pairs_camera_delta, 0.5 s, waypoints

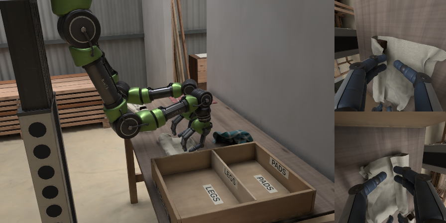R 93 164 1362, -49 85 18, -84 -41 -35, 14, tips 0 -17 145, 12 15 146, -12 15 147. L 51 107 1525, -51 84 17, 82 42 38, 14, tips 0 16 146, 12 -15 146, -12 -15 146. Base. Camera 685, -4 -94 -35

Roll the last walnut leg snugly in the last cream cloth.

R: position x=+19 y=-8 z=+4 rotation rx=+4.3 ry=+8.0 rz=-19.0 grip=-1 thumb thumb_x=+0 thumb_y=+0 thumb_z=+0 index index_x=+0 index_y=+1 index_z=+1 middle middle_x=+0 middle_y=+0 middle_z=+0 | L: position x=+33 y=-12 z=+9 rotation rx=+5.3 ry=+8.3 rz=-19.2 grip=+1 thumb thumb_x=+0 thumb_y=+0 thumb_z=+0 index index_x=+0 index_y=+1 index_z=+0 middle middle_x=+0 middle_y=+0 middle_z=+0 | base forward=+0 left=+0 turn_left=+0.0
